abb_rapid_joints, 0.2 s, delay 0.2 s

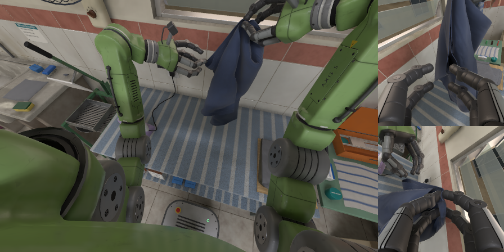R joints -1 18 86 59 92 -130 66, 563 -20 1467, 58 69 -44, 65 -7 75, 0, tips 17 -4 146, 18 10 145, -18 9 148, -18 -7 147. L joints 18 -1 72 81 108 -125 93, 549 113 1353, 55 -75 -36, -84 -51 -20, 26, tips 18 21 147, 18 -21 147, -18 -21 147, -18 21 147. Torso joints 798. Base. Camera 102 20 1633, 53 15 -83, 27 -96 0
T_ROB_R: MoveAbsJ [-0.7,18.0,85.5,58.8,91.9,-130.4,66.4], vmax, fine, tool0;
T_ROB_R: g_MoveTo 0.0;
T_ROB_R: Set_thumb [17.1,-4.5,146.2];
T_ROB_R: Set_index [18.4,9.6,145.2];
T_ROB_R: Set_middle [-18.4,9.0,147.8];
T_ROB_R: Set_ring [-18.4,-7.5,146.7];
T_ROB_L: MoveAbsJ [17.6,-1.3,71.7,81.0,107.6,-124.5,93.3], vmax, fine, tool0;
T_ROB_L: g_MoveTo 26.1;
T_ROB_L: Set_thumb [18.4,21.2,146.8];
T_ROB_L: Set_index [18.4,-20.9,146.8];
T_ROB_L: Set_middle [-18.4,-20.9,146.8];
T_ROB_L: Set_ring [-18.4,20.9,146.8];
Set_torso [798.3];
Set_base [0.0,0.0,0.0];

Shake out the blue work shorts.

T_ROB_R: MoveAbsJ [-0.6,17.9,85.6,58.8,91.9,-130.3,66.5], vmax, fine, tool0;
T_ROB_R: Set_thumb [18.2,25.3,125.8];
T_ROB_R: Set_index [18.4,-29.0,118.1];
T_ROB_R: Set_middle [-18.4,-36.5,113.4];
T_ROB_R: Set_ring [-18.4,34.5,114.8];
T_ROB_L: MoveAbsJ [14.2,-0.3,69.4,81.0,102.5,-121.1,90.9], vmax, fine, tool0;
T_ROB_L: g_MoveTo 26.8;
T_ROB_L: Set_thumb [18.4,21.4,146.8];
T_ROB_L: Set_index [18.4,-21.6,147.1];
T_ROB_L: Set_middle [-18.4,-21.5,147.1];
T_ROB_L: Set_ring [-18.4,21.6,147.1];
Set_base [0.2,0.1,0.0];
